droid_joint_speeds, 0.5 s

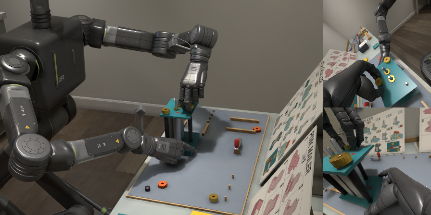R joints 64 49 -87 109 29 -23 105, 490 -47 26, -1 77 -64, 100 1 0, 72, tips 16 -12 123, 16 104 124, 6 45 63, -10 43 56, -22 42 51. L joints 80 18 -57 75 93 -85 -42, 522 6 170, 0 0 -100, 8 100 0, 31, tips 15 -24 124, 24 -70 126, 6 -69 126, -10 -40 65, -21 -39 59. Torso joints 251. Base. Camera 895 -1253 821, -31 84 -45, 94 32 -6

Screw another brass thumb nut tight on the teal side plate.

[0.18, 0.18, -0.10, 0.09, 0.23, 0.08, -0.11, 0.24, -0.001, -0.005, -0.002, 0.000, 0.007, -0.002, 0.000, 0.000, 0.011, 0.000, -0.004, 0.012, 0.000, -0.002, 0.009, 0.00, 0.00, 0.00, 0.01, 0.00, 0.00, 0.00, 0.68, 0.000, 0.000, 0.000, 0.000, 0.000, -0.002, 0.000, 0.000, 0.000, 0.000, 0.000, 0.000, 0.000, 0.000, 0.000, 0.000, 0.000, 0.000, 0.000]
